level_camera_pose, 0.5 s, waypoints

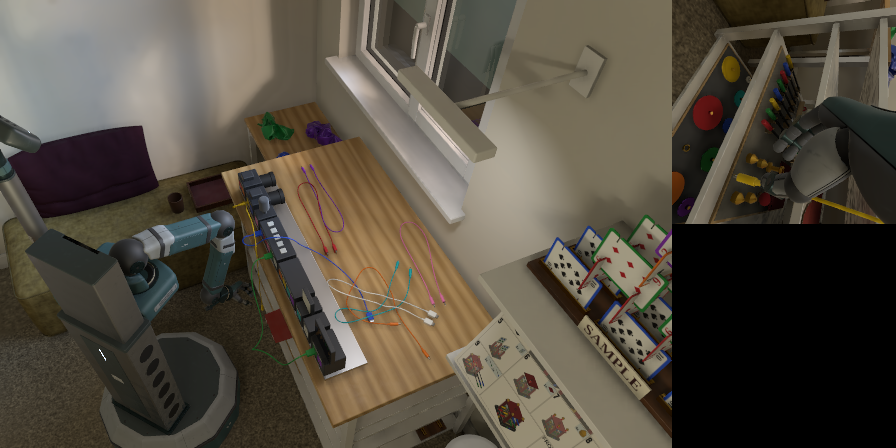R -293 1919 1255, 67 74 -8, 6 5 100, 28, tips 15 25 124, 21 68 126, 4 68 125. Base. Camera 2351, 3 75 66, 100 -4 0
R427980564567574492506505600028t500500500i500500500m500500500 B500500500

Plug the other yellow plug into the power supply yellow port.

R437991561567573487515503599028i500499500m500499500
